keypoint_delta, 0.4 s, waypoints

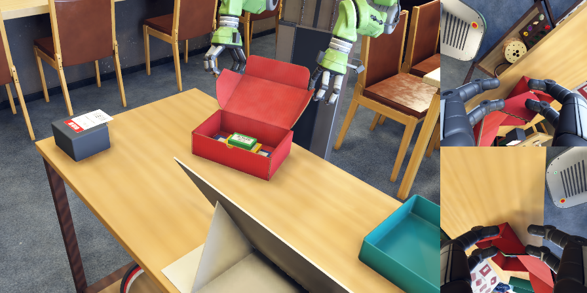R 32 534 1193, -6 93 -37, 82 26 51, 41, tips 19 -28 131, 18 29 131, -18 26 131, -18 -35 130. L 301 538 1053, -28 93 -24, 2 -24 -97, 41, tips 19 28 131, 18 -29 131, -18 -21 129, -18 27 131. Base. Camera 672, 2 56 83, 100 -4 0

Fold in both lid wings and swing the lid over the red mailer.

R520489481509501495517498501i500500500m500503500r500508501 L472486506494499500493498509i500500500m500487503r500501500 B500500500
